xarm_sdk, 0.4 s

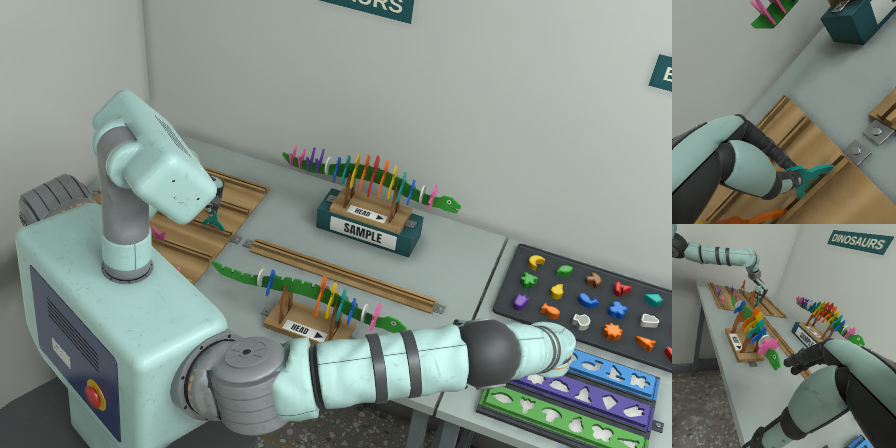R 499 -235 172, -32 32 -89, 41 89 17, 81, tips 13 -10 103, 18 89 104, 3 90 105. L 483 457 58, 0 0 -100, -91 -42 0, 0, tips 13 -33 104, 14 -46 105, 6 -37 58. Base. Camera -416 -812 1354, 54 53 -65, 74 -67 7
right.set_servo_cartesian([499.5, -235.1, 171.9, 169.2, -24.5, 159.7])
right.set_gripper_position(850)
right.move_thumb(12.6, -10.4, 103.3)
right.move_index(17.8, 89.0, 104.3)
right.move_middle(3.4, 89.6, 105.3)
left.set_servo_cartesian([482.6, 456.5, 57.8, -179.9, -0.1, -65.2])
left.set_gripper_position(0)
left.move_thumb(12.6, -33.2, 104.2)
left.move_index(13.6, -45.7, 105.5)
left.move_middle(5.5, -36.6, 58.0)
base.move(0.0, 0.0, 0.0)

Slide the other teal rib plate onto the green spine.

right.set_servo_cartesian([499.4, -235.2, 172.0, 169.1, -24.5, 159.7])
right.move_thumb(12.6, -10.3, 103.3)
left.set_servo_cartesian([482.8, 456.0, 72.2, -179.9, -0.1, -65.2])
left.move_thumb(12.8, -39.3, 102.4)
left.move_index(14.6, -39.7, 103.5)
left.move_middle(5.5, -36.6, 56.6)
base.move(-0.1, -0.1, 0.0)
